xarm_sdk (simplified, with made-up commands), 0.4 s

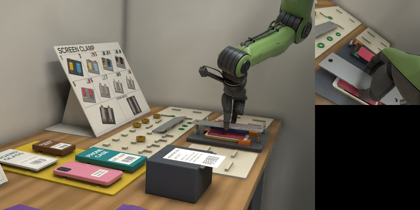R 125 -341 59, 2 -3 -100, -85 -52 0, 39, tips 15 19 124, 24 72 125, 6 72 125, -10 42 56. Base. Camera 996 449 345, -59 -78 -20, -80 60 4
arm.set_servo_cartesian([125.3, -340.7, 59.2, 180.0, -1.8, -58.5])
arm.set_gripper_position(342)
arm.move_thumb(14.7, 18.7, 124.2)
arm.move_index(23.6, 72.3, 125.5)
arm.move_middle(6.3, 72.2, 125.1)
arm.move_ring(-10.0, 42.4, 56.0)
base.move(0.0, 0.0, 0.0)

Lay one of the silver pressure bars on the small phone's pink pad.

arm.set_servo_cartesian([125.4, -339.9, 56.6, 180.7, -2.0, -58.5])
arm.set_gripper_position(211)
arm.move_thumb(17.7, 39.7, 119.2)
arm.move_index(22.5, 61.0, 122.6)
arm.move_middle(5.5, 61.9, 122.2)
arm.move_ring(-10.0, 43.4, 56.0)
